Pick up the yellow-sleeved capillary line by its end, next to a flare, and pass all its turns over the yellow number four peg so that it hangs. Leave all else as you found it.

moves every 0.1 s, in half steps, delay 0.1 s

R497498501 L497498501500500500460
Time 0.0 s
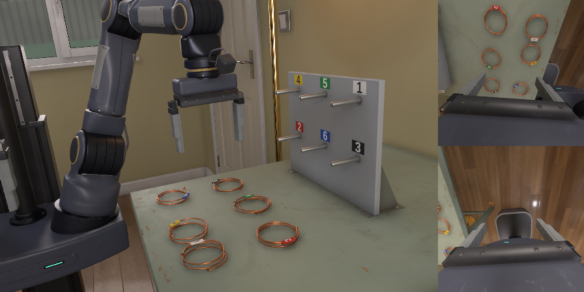C516 R410547355500600500408500461110e341482391 L491546413500600500408500461110e443479475

L490506493500502500460
L476520480500504500460
L458540466500508500500
L443556455500512500500
L439566451498512499460
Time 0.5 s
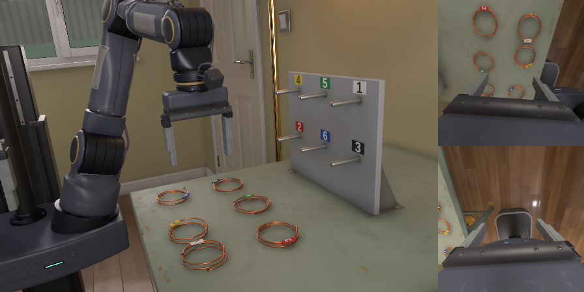C516 R410547355500600500408500461110e341482391 L484553407500600501406500465090e444479473

L439574451498512499460
L447572461500512500460
L458566471500512500460
L474546484
L487526494498504499500
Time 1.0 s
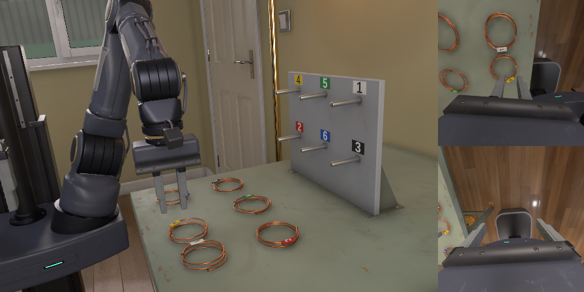C516 R410547355500600500408500461110e341482391 L471571396500600501403500476018e449480465

L494510499
hold
hold
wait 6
L494506499
L489516500
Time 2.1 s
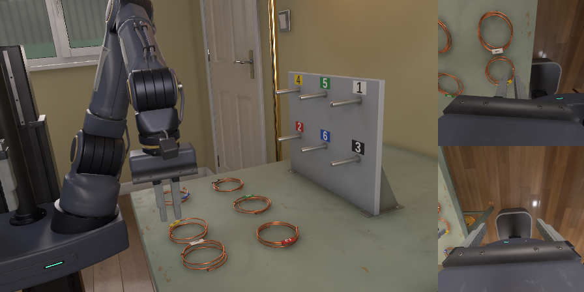C516 R410547355500600500408500461110e341482391 L470574396500600500403500477014e449480463

L489526500499498502500
L494528499499498502497
L497522501
L497512501
L497504501
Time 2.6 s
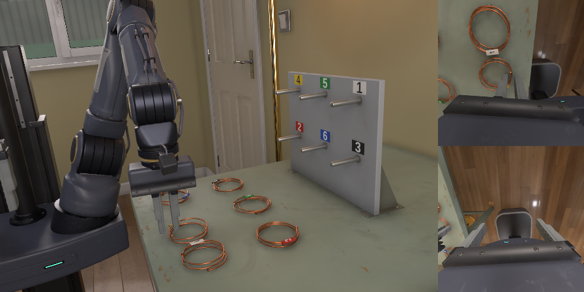C516 R410547355500600500408500461110e341482391 L469580395499600500403499476014e451481460

L497500501500500500497
L497498501500500500497
hold
L500498500500500500497
hold
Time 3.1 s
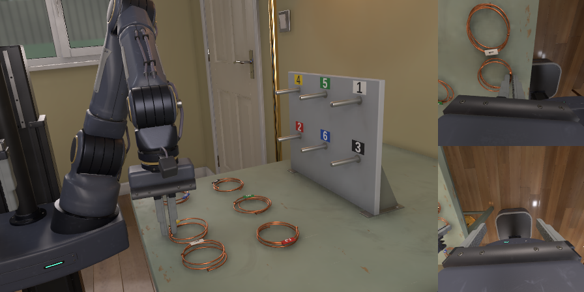C516 R410547355500600500408500461110e341482391 L469581396499600500403499476007e451481460

hold
hold
L498478504500498496500
L503452508500498489500
L512428523505496474500
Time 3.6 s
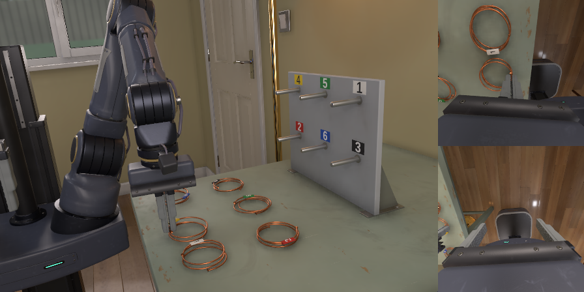C516 R410547355499600500408500461110e341482391 L469578396501600500403501475002e451481461

L524416539509490456500
L535420553510488448500
L543432561511488446500
L549444566511488446500
L552450569509488445500
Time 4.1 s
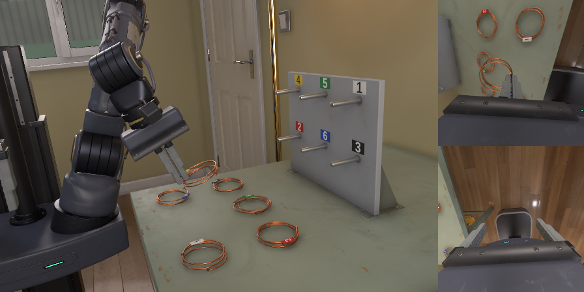C516 R410547355500600500408500461110e341482391 L478559408541591509415542469002e444479474

L554454570511488446500
L558458572512488444500
L564462572511488446500
L568464574511488446500
L572464578511488446500
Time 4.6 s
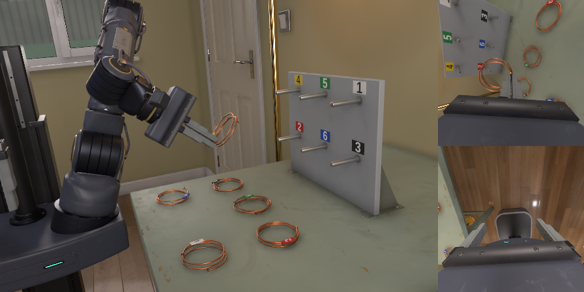C516 R410547355500600500408500461110e341482391 L494547427578558523450580466002e440480483

L572466574509490451500
L562472563508492462500
L549480548506494472500
L534486533504494480500
L523490523503496488500
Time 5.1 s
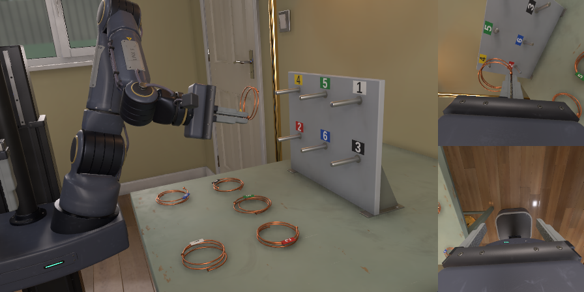C516 R410547355500600500408500461110e341482391 L511540443591525532485594470002e438479484

L510494513
L499496506501500498500
L497498501
hold
L501500503
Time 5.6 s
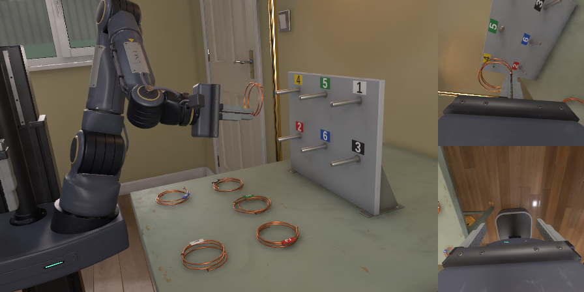C516 R410547355500600500408500461110e341482391 L513539445592522534488595471002e438479484

L513500506
L528500510
L544500515
L552502521
L555502520
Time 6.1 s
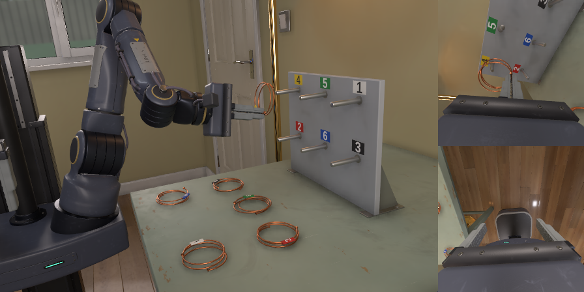C516 R410547355500600500408500461110e341482391 L521540447592522534488595471002e438479482

L555502520
L545504518
L535506515
L522510510
L511512505
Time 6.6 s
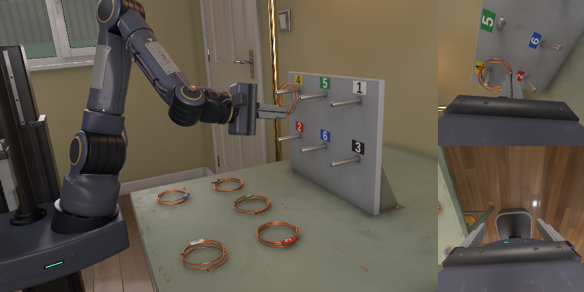C516 R410547355500600500408500461110e341482391 L534542452592522534488595471002e441479478

L503510503
L499506502
hold
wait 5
L496498500
hold
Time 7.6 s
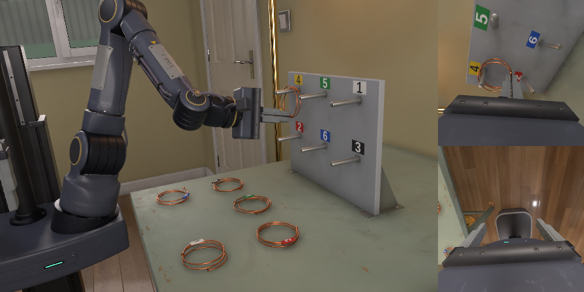C516 R410547355500600500408500461110e341482391 L535544452592522534488595471002e442479476

hold
hold
L497498501500500500514
hold
hold
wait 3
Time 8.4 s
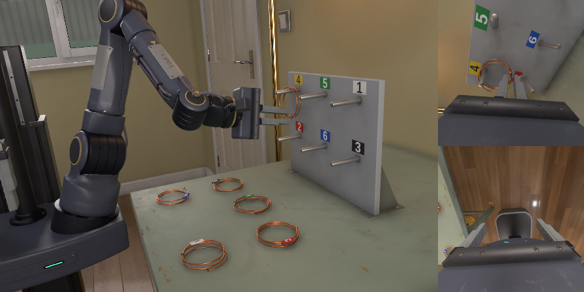C516 R410547355500600500408500461110e341482391 L535544452592522534488595471016e442479476

L492496499
L481494494
L462490487
L441484480
L428482475498500499534
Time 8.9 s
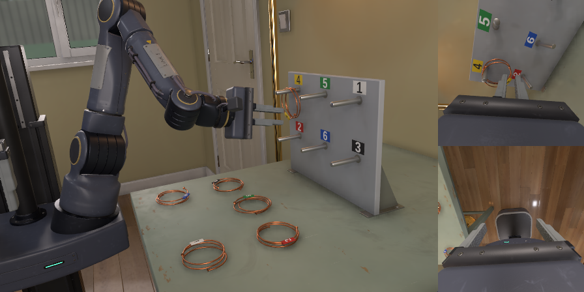C516 R410547355499600500408500461110e341482391 L529543450592522534488595471016e441479477

L430482475
L441484480
L457488488
L475492493
L488496497
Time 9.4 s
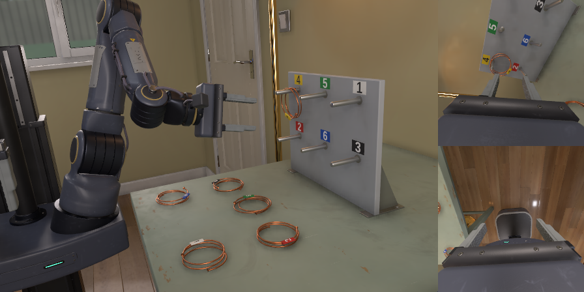C516 R410547355500600500408500461110e341482391 L515539445592522533488595470050e438479483

hold
hold
hold
hold
hold
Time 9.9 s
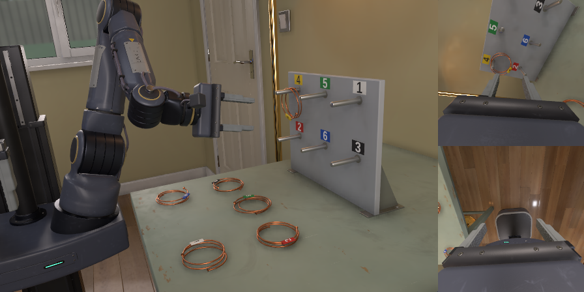C516 R410547355500600500408500461110e341482391 L514539444592522533488595470050e438479483

hold
hold
hold
hold
hold
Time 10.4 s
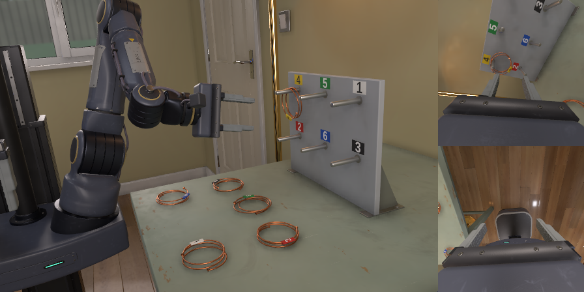C516 R410547355500600500408500461110e341482391 L514539444592522533488595470050e438479483

hold
hold
hold
hold
hold
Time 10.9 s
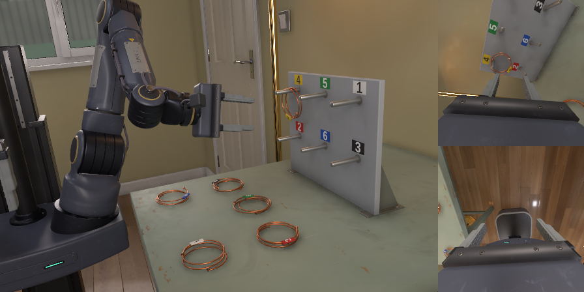C516 R410547355500600500408500461110e341482391 L514539444592522533488595470050e438479483

hold
hold
hold
hold
hold
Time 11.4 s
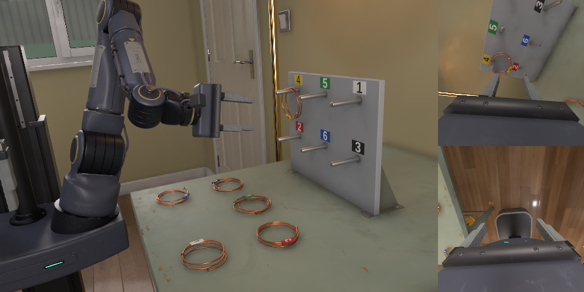C516 R410547355500600500408500461110e341482391 L514539444592522533488595470050e438479483

done
